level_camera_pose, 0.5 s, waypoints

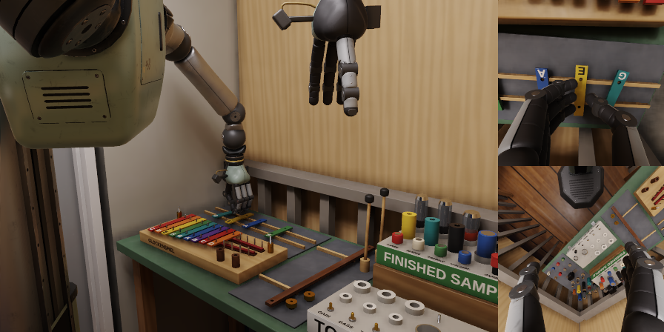R 131 65 679, 0 100 0, -4 0 100, 126, tips 0 -75 145, 23 74 147, 0 74 147, -23 74 147. L -53 477 1404, 0 100 0, -68 0 73, 13, tips 0 16 145, 23 -14 146, 0 -14 147, -23 -15 147. Base. Camera 531, -1 24 97, 100 3 0
R533516420500600500496500600126t500500500i500500500m500500500r500500500 L487619601500600500432500573013t500500500i500500500m500500500r500500500 B500500500

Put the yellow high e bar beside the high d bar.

L486625600501600500431501572013
